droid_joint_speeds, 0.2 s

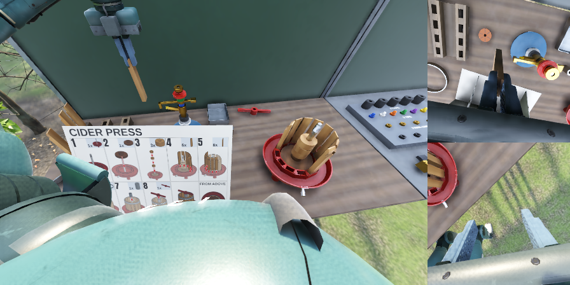R joints 136 93 -108 127 -83 102 34, 338 -391 312, 27 0 -96, 0 -100 0, 66. L joints 115 66 -97 82 -83 107 -135, 463 444 329, 0 1 -100, 48 -88 -1, 7. Torso joints 392. Base. Head 22 50. Camera 101 29 535, 59 24 -77, 37 -93 0

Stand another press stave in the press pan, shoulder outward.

[0.00, 0.00, 0.00, 0.01, 0.00, 0.00, 0.00, 0.40, 0.27, -0.46, 0.03, 0.15, 0.33, 0.20, 0.55, 1.00, 0.001, 0.000, 0.000, 0.00, 0.00, 0.00]
